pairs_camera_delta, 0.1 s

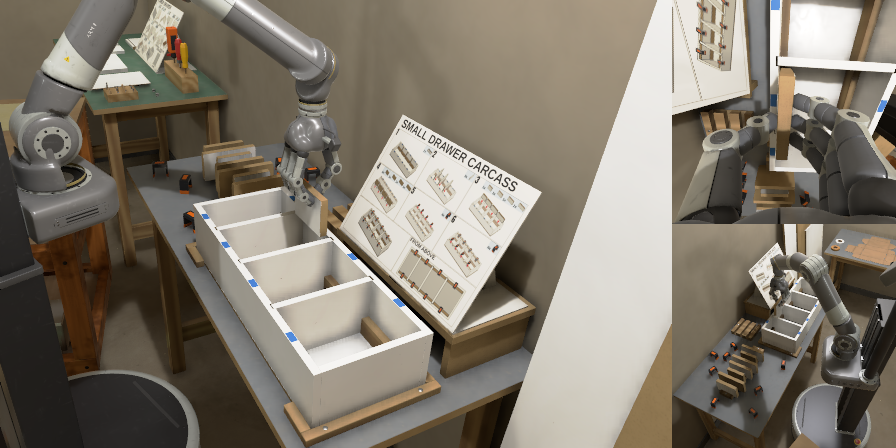R -55 -76 1341, -4 88 47, -87 20 -45, 14, tips 0 -19 176, 30 18 178, 0 18 178, -30 18 178. Base. Camera 835, 5 -86 -50

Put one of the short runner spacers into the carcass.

position x=+0 y=+4 z=+3 rotation rx=+0.5 ry=+0.0 rz=+0.1 grip=-14 thumb thumb_x=+0 thumb_y=+6 thumb_z=-2 index index_x=+0 index_y=-4 index_z=-1 middle middle_x=+0 middle_y=-4 middle_z=-1 ring ring_x=+0 ring_y=-5 ring_z=-2 | base forward=+0 left=+0 turn_left=+0.0
